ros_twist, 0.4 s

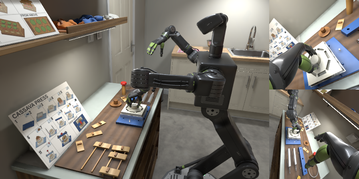R 388 -332 361, 16 22 -96, 56 78 27, 96, tips 15 -12 123, 21 106 124, 4 106 125, -13 107 122, -28 104 102. L 463 -4 88, 1 0 -100, -100 2 -1, 32, tips 15 -23 124, 24 -69 125, 6 -70 125, -10 -43 56, -22 -42 51. Base. Camera 161 1078 699, 25 -88 -40, -96 -27 0

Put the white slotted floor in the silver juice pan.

right_twist: {linear: {x: 0.000, y: 0.000, z: 0.000}, angular: {x: 0.00, y: 0.00, z: 0.00}}
right_gripper: {position: 0.096}
right_thumb: {thumb_x: 0.000, thumb_y: 0.000, thumb_z: 0.000}
right_index: {index_x: 0.000, index_y: 0.000, index_z: 0.000}
right_middle: {middle_x: 0.000, middle_y: 0.000, middle_z: 0.000}
right_ring: {ring_x: 0.000, ring_y: 0.000, ring_z: 0.000}
right_little: {little_x: 0.000, little_y: 0.000, little_z: 0.000}
left_twist: {linear: {x: 0.000, y: 0.000, z: -0.006}, angular: {x: 0.00, y: 0.00, z: 0.00}}
left_gripper: {position: 0.017}
left_thumb: {thumb_x: 0.000, thumb_y: 0.000, thumb_z: 0.000}
left_index: {index_x: 0.000, index_y: 0.000, index_z: 0.000}
left_middle: {middle_x: 0.000, middle_y: 0.000, middle_z: 0.000}
left_ring: {ring_x: 0.000, ring_y: 0.000, ring_z: 0.000}
left_little: {little_x: 0.000, little_y: 0.000, little_z: 0.000}
cmd_vel: {linear: {x: 0.000, y: 0.000}, angular: {z: 0.000}}
